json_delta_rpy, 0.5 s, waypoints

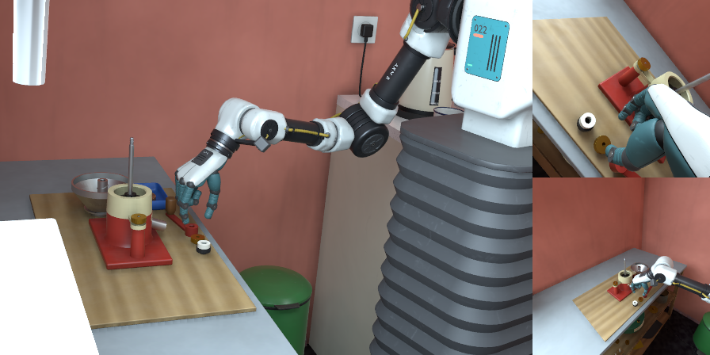R 461 -351 77, 0 -1 -100, 100 10 0, 26, tips 15 19 124, 15 75 126, 6 43 74, -10 40 66, -21 39 59. Base. Camera 1273 969 714, -56 -76 -33, -82 57 8

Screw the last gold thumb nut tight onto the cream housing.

{"arm": {"position": {"x": -10.9, "y": -6.4, "z": -27.6}, "rotation": {"roll": 0.5, "pitch": 0.2, "yaw": 2.0}, "thumb": {"thumb_x": -0.3, "thumb_y": -0.3, "thumb_z": 0.0}, "index": {"index_x": 0.0, "index_y": 0.8, "index_z": -0.1}, "middle": {"middle_x": 0.0, "middle_y": 0.5, "middle_z": -0.5}, "ring": {"ring_x": -0.1, "ring_y": -0.4, "ring_z": -0.9}, "little": {"little_x": 0.3, "little_y": -0.1, "little_z": 0.0}}, "base": {"forward": -0.3, "left": 0.0, "turn_left": 0.0}}
